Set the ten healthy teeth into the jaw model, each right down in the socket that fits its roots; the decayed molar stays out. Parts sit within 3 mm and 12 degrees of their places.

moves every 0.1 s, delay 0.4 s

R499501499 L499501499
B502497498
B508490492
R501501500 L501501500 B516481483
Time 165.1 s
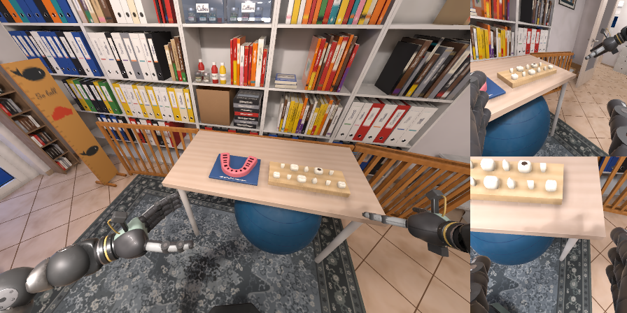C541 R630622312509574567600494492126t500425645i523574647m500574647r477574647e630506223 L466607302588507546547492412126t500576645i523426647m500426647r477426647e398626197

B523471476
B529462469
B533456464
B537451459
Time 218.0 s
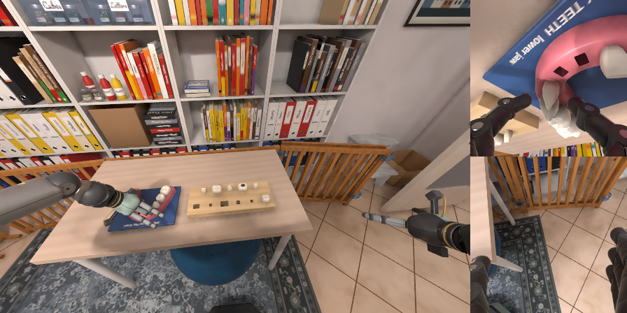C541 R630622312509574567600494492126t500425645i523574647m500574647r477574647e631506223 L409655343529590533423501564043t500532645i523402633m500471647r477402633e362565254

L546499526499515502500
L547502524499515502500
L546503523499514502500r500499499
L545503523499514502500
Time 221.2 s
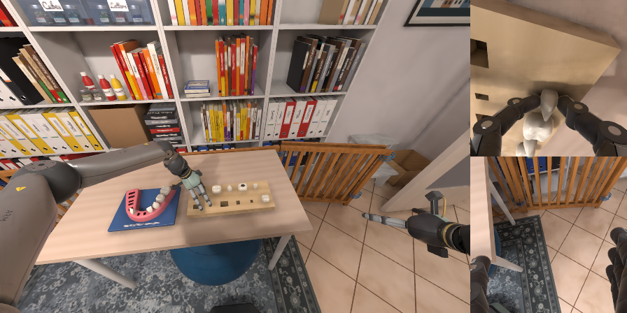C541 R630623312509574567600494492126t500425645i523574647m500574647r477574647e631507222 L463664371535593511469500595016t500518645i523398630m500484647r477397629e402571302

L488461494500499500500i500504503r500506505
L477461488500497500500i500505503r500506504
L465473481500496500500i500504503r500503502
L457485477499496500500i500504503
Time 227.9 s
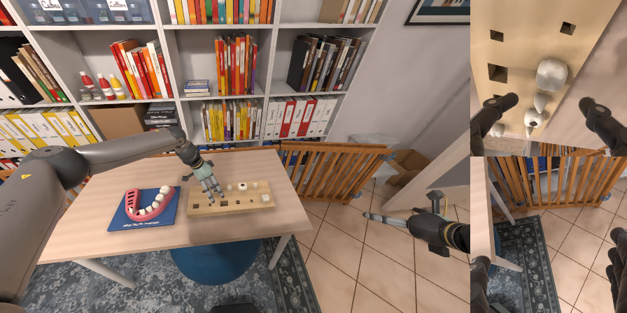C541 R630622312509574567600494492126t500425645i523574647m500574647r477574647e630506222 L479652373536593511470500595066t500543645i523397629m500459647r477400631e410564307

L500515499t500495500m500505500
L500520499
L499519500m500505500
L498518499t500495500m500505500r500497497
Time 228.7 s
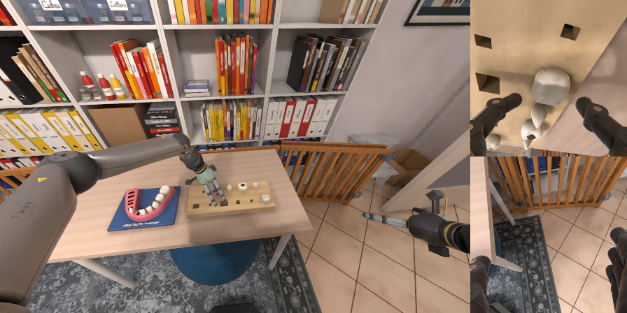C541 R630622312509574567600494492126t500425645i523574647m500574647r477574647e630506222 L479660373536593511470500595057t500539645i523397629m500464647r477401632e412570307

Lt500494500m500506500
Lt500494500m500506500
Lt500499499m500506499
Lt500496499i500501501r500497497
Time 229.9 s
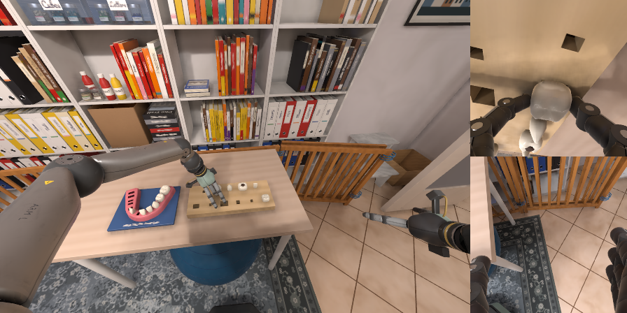C541 R630622312509574567600494492126t500425645i523574647m500574647r477574647e630506222 L479662373536593511469500595038t500530645i523403634m500474647r477404635e412570307

L470475496500483500500
L468486496500482500500
L466494496500481500500e475496485
L466498496500481500500e477496484
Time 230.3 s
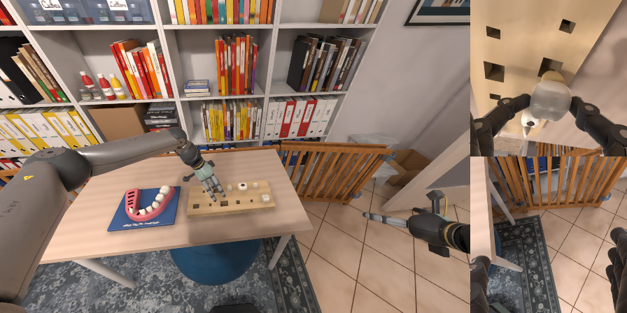C541 R630622312509574567600495492126t500425645i523574647m500574647r477574647e630506222 L475647373535593515462500592038t500530645i523408638m500474647r477405636e404563304

L465500496500481500500e479497486
L466501495499482500500
L466501495499481500500
L466499496500481500500
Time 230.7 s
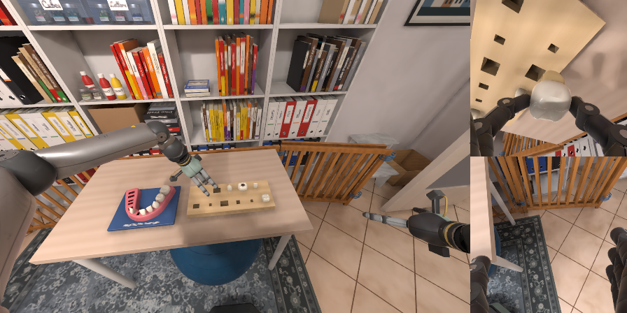C541 R630622312509574567600495492126t500425645i523574647m500574647r477574647e630505222 L462641372530592524438500578038t500530645i523407638m500474647r477406636e393561297

L466501496500482500500
L466500496500481500500
L466500496500481501500
L465500496500481501500
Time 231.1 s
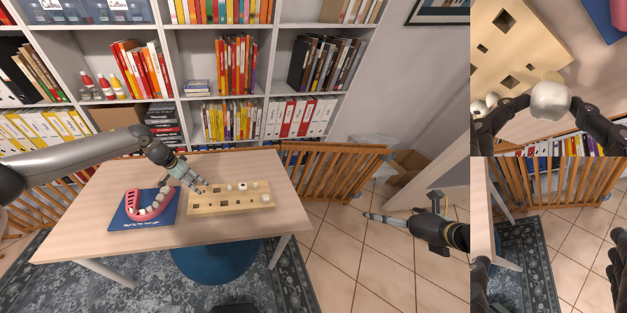C541 R630622312509574567600494492126t500425645i523574647m500574647r477574647e630506222 L447641370522593531418501558038t500530645i523407638m500474647r477406636e385561291

L466501496500482500500
L466500496500481500500
L466500496500481500500
L466500496500481501500e493494492
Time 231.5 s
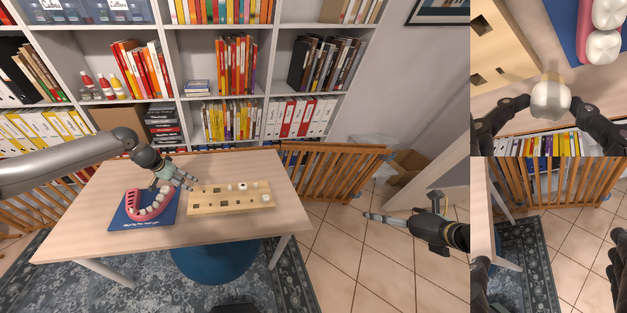C541 R630622312509574567600494492126t500425645i523574647m500574647r477574647e630506222 L432641369512593536405500532038t500530645i523407638m500474647r477406636e379562285

L467501496500481501500
L467500496500481500500
L467501496500481500500
L466500497500481500500
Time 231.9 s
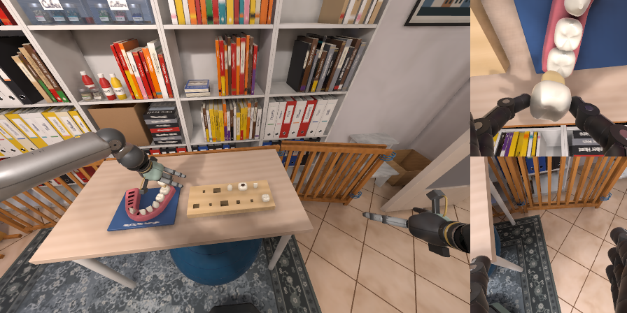C541 R630622312509574567600494492126t500425645i523574647m500574647r477574647e630506222 L417641368502593538400501504038t500530645i523407638m500474647r477406636e375562280

L465500497500481501500
L466500496500482501500
L463501496500482500500
L460502496500484500500
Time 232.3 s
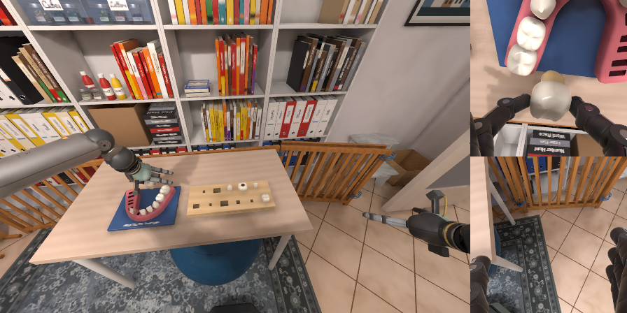C541 R630622312509574567600494492126t500425645i523574647m500574647r477574647e630506222 L403641366491593537403501476038t500530645i523407638m500474647r477406636e373562277

L465505496500489501500
L475508497500495501500
L486506498
hold
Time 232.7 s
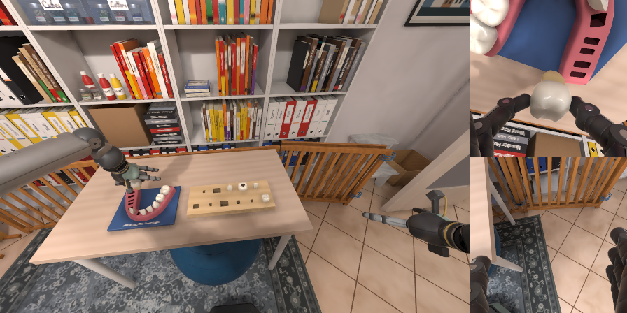C541 R630622312509574567600494492126t500425645i523574647m500574647r477574647e630506222 L386641365482593533413501450038t500530645i523407638m500474647r477406636e371562275

hold
hold
hold
hold
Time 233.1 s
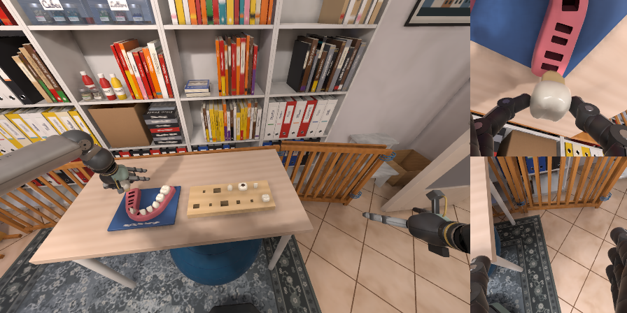C541 R630622312509574567600494492126t500425645i523574647m500574647r477574647e630506222 L377643364479593531417500444038t500530645i523407638m500474647r477406636e371563273

L501500499
hold
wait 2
L500508499500500499500e502498503
L499516500500499499500
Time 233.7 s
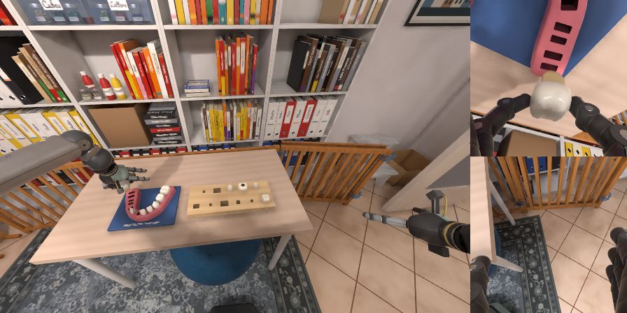C541 R630622312509574567600494492126t500425645i523574647m500574647r477574647e630506222 L378643364479593531417500444038t500530645i523407638m500474647r477406636e371563274

L499520500
L499521499
L500518499
L500515499
L500513499
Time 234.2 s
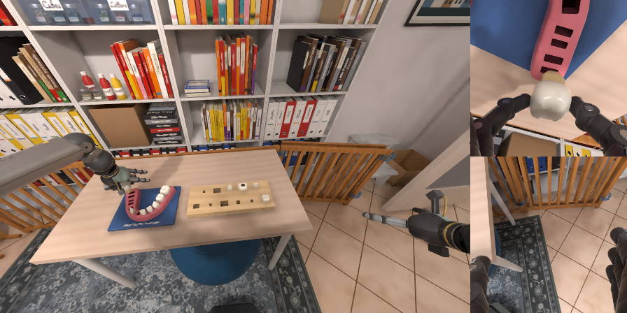C541 R630622312509574567600494492126t500425645i523574647m500574647r477574647e630506222 L377648365479593531417500444038t500530645i523407638m500474647r477406636e371564274

L500512499
L500510499
L500509499
L500506499
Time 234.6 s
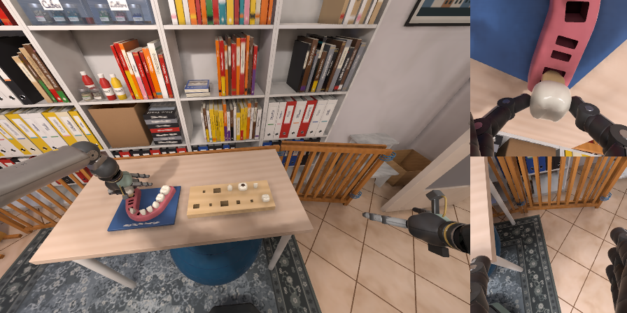C541 R630622312509574567600494492126t500425645i523574647m500574647r477574647e630506222 L377655365479593531417500444038t500530645i523407638m500474647r477406636e372567275

L501504499
L501503499
hold
hold
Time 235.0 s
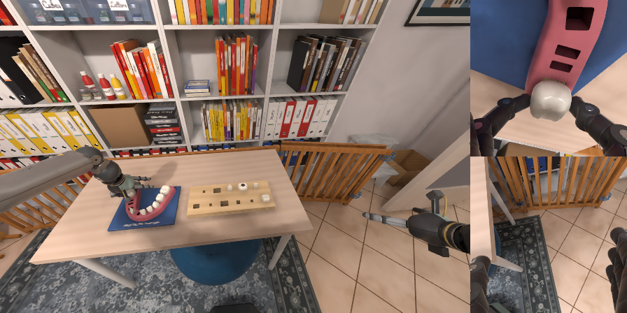C541 R630622312509574567600494492126t500425645i523574647m500574647r477574647e630506222 L377659365479593531417500444038t500530645i523407638m500474647r477406636e372569275

L500500499t500496499m500505499
Lt500499500m500502500
Lt500501500m500499500
L500499499
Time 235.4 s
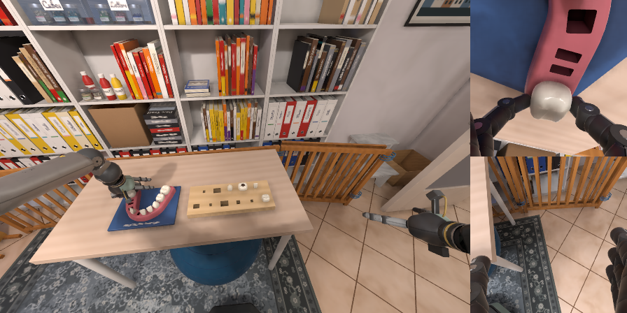C541 R630622312509574567600494492126t500425645i523574647m500574647r477574647e630506222 L377660365479593531417500444038t500530645i523407638m500474647r477406636e373569275

Lt500501500m500499500
L500499500t500501500m500499500
L500498499t500503500m500497500
L500497499t500507500i500497498m500493500r500497498
L500494499t500508500i500494495m500491500r500495496
L501488500t500505500i500492494
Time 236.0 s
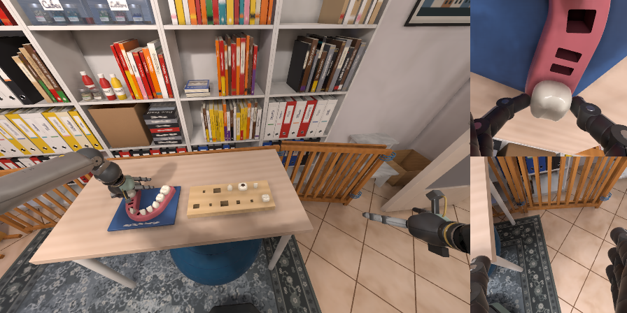C541 R630622312509574567600494492126t500425645i523574647m500574647r477574647e630506222 L377660365479593531417500444041t500532645i523407638m500473647r477406636e372569275

L505479500i500493494r500496496
L513474499500502500500i500494495m500498500r500496496
L529477498500506500500
L544485497500509500500i500498498m500499500r500493494e504492507
